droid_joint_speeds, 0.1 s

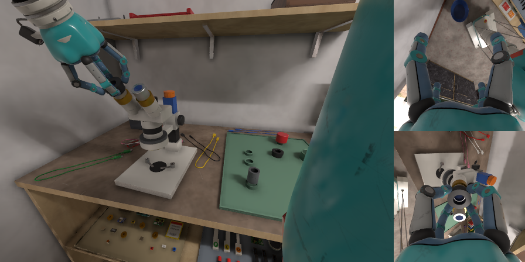R joints 109 43 -102 100 -92 97 7, 487 -227 307, 22 -56 -80, -46 -78 42, 40, tips 0 -27 123, 27 0 124, 0 26 123, -26 0 123. L joints 99 76 -57 103 -60 116 -16, 373 303 486, -5 0 -100, 28 -96 -2, 126, tips 0 73 123, 73 0 123, 0 -73 123, -73 0 123. Torso joints 535. Base. Head -53 24. Camera 132 -73 343, 55 -73 -41, -80 -61 0

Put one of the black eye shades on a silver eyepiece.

[0.01, -0.01, 0.00, 0.00, 0.01, 0.01, 0.01, 0.65, 0.000, -0.014, 0.001, 0.017, 0.000, 0.002, 0.000, 0.016, 0.002, -0.017, 0.000, 0.002, 0.00, 0.02, 0.00, 0.01, 0.00, 0.00, 0.00, 0.00, 0.000, 0.000, 0.000, 0.000, 0.000, 0.000, 0.000, 0.000, 0.000, 0.000, 0.000, 0.000, 0.000, 0.000, 0.000, 0.00, 0.00, 0.00]
